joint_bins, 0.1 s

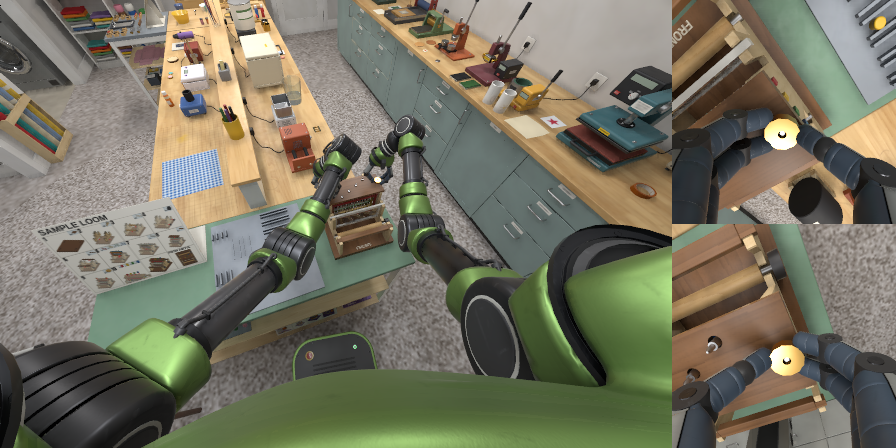R joints 12 40 67 41 -105 99, 688 -283 220, -1 -1 -100, -16 -99 1, 16, tips 0 -17 143, 12 16 145, -12 17 146. L joints -33 46 55 -40 -98 -97, 659 -74 220, 0 -1 -100, 55 84 -1, 16, tips 0 17 143, 12 -17 145, -12 -14 144. Torso joints 768. Base. Camera 106 -15 899, 51 -9 -85, -17 -99 0

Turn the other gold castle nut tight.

125 121 140 109 148 168 3 128 123 130 128 131 130 128 132 130 131 119 143 148 148 86 3 128 129 129 128 127 129 128 128 128 128 128 128 128
